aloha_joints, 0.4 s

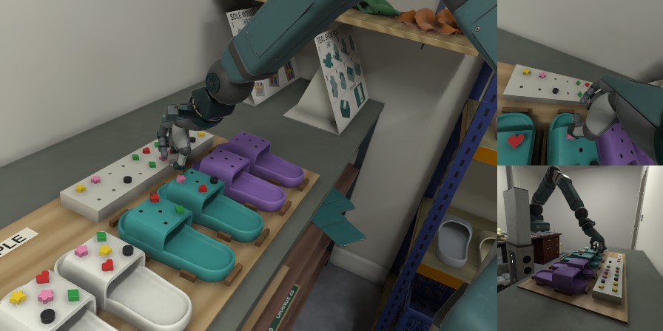R joints 91 47 94 4 15, 72 -640 93, 15 1 -99, -22 -97 -4, 14, tips 17 27 106, 17 68 109, 7 44 74. Torso joints 705. Base. Camera 496 -75 518, -66 -57 -50, -71 68 16
[1.589, 0.822, 1.634, 0.065, 0.258, 0.15, 0.017, 0.027, 0.106, 0.017, 0.068, 0.109, 0.007, 0.044, 0.074, 0.705, 0.000, 0.000, 0.000]

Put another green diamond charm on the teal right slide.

[1.594, 1.062, 1.210, 0.210, 0.320, 0.14, 0.017, 0.027, 0.107, 0.017, 0.067, 0.108, 0.007, 0.044, 0.074, 0.705, 0.000, 0.000, 0.000]
